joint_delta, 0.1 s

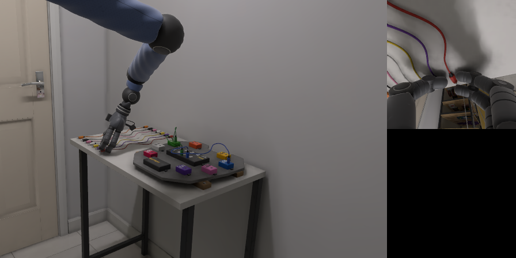R joints 67 38 -97 84 -66 11 -89, 674 -172 831, -32 33 -89, -73 -68 1, 14, tips 0 -19 159, 15 17 160, -15 17 160. Torso joints 913. Base. Camera -452 -1096 1335, 88 39 -27, 42 -91 6

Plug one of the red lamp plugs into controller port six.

R498500499499502498500500i500501501m500500500 B500500500
